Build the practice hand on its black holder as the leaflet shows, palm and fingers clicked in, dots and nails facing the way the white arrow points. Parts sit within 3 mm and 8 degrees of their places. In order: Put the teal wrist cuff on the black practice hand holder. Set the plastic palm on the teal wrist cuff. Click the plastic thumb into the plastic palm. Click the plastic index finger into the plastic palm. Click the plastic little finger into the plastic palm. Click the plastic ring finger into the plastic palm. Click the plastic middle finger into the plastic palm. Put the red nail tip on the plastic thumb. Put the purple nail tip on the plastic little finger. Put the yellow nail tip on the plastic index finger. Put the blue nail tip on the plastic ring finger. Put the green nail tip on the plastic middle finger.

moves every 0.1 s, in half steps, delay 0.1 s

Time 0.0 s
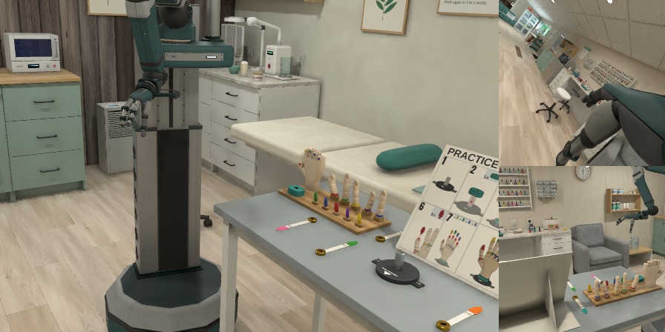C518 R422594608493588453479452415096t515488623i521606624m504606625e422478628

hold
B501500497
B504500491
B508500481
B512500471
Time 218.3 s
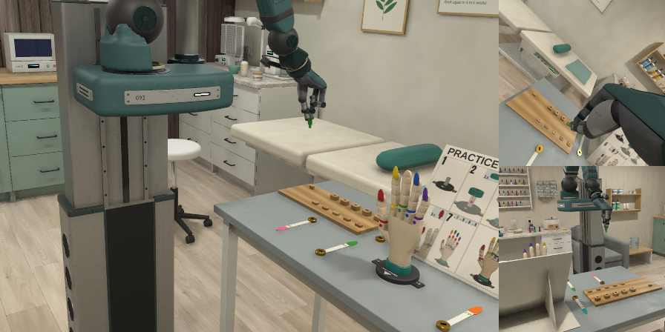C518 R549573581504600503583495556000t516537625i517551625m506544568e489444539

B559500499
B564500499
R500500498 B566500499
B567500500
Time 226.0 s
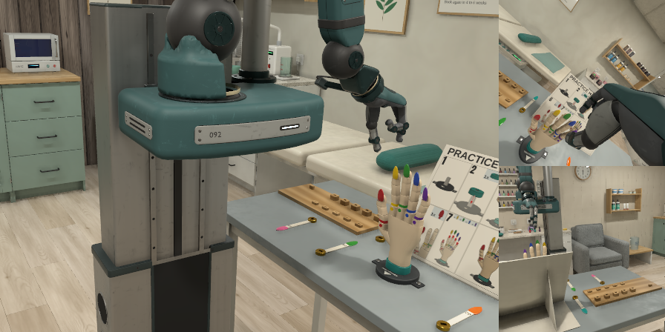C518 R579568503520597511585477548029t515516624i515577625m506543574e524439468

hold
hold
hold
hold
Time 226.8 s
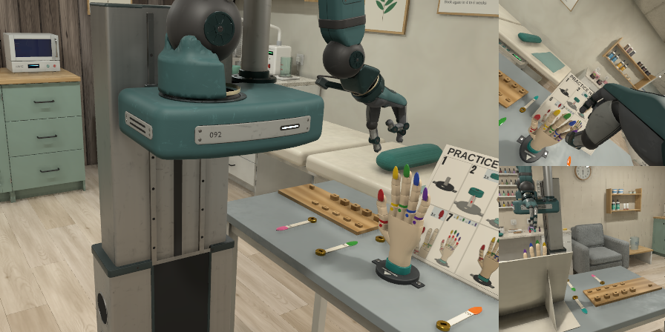C518 R579568503520597511585477548029t515516624i515577625m506543574e524439467

done
